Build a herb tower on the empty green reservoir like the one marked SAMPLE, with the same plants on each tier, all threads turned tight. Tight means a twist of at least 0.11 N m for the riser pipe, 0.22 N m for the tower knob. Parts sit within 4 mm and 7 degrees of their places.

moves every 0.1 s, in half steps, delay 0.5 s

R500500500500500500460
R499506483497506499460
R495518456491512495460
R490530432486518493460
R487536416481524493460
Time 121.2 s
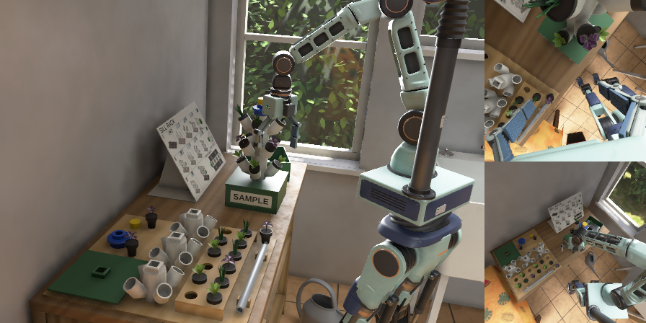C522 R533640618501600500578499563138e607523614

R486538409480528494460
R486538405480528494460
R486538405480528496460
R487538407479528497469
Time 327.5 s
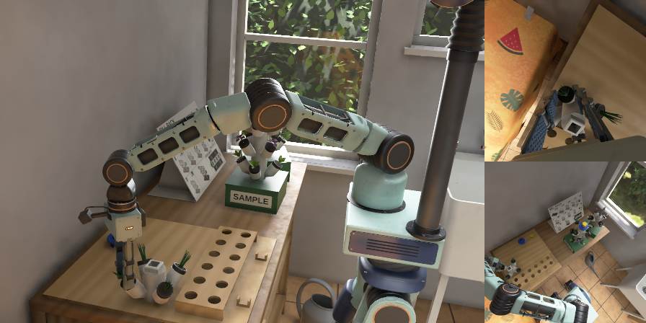C522 R437682503501600499449501586038e515575510

R500474500
R500446500500498500500
R504434505497492503500e520454504
R508440510492486507500e525444510
R511454513489480510500e526438525
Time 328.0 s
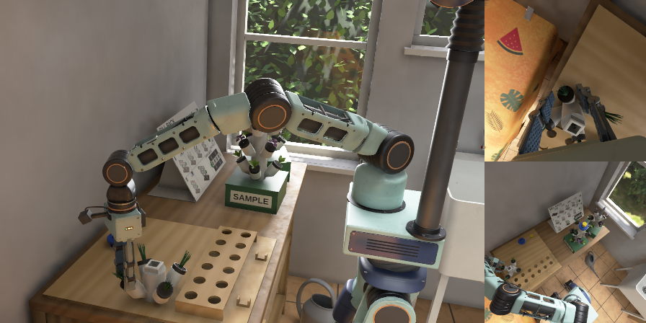C522 R437682503501600499449501586054e515575510

R513470514485474512500e521442537
R514480516483472512500
R515486518483470512500
R518490521482470510500
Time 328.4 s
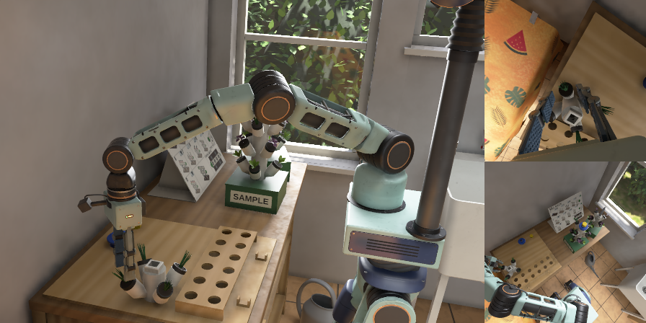C522 R437673503500600499446501584054e518569510

R521492522482472510500
R523494528481472513500
R527496529481472513500
R528498533481472513500
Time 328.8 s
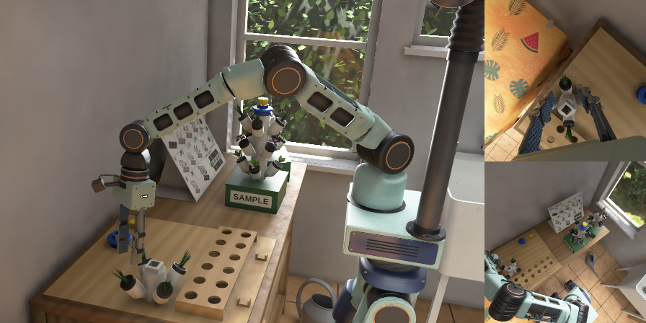C522 R440666506492599487432504573054e523556518

R530500532479472514500
R531504536479472514500
R532506538479472512500
R531506534482476510500
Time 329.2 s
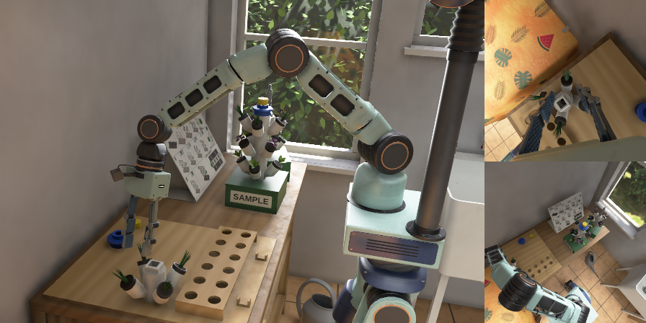C522 R444664511488595472417506556054e526548531

R524506526486484509500
R515504514491492505500
hold
R500500500500498500500
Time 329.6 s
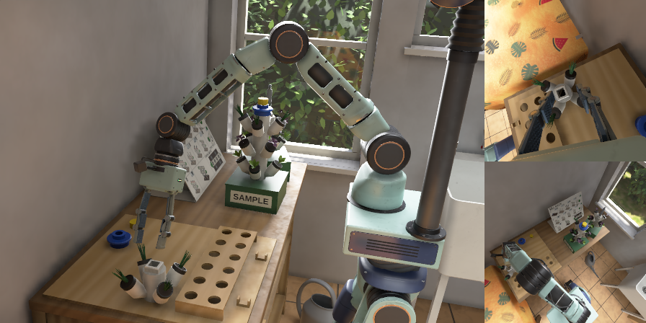C522 R451664518485588455407503537054e528545548

hold
hold
hold
hold
